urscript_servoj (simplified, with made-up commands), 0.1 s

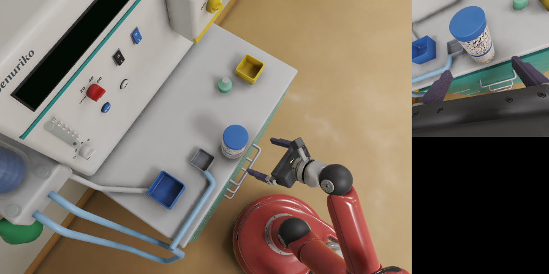R joints 28 -37 -7 105 25 70 152, 306 -89 970, 77 2 -64, -7 -99 -12, 110. Torso joints 188. Camera 316 181 1917, 16 -23 -96, -84 -55 -1
servoj([0.4962, -0.6403, -0.1253, 1.8333, 0.4404, 1.2262, 2.6540])
rq_move(0)
set_torso([0.188])

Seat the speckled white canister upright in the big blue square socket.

servoj([0.4977, -0.6003, -0.0341, 1.7288, 0.2765, 1.2290, 2.8583])
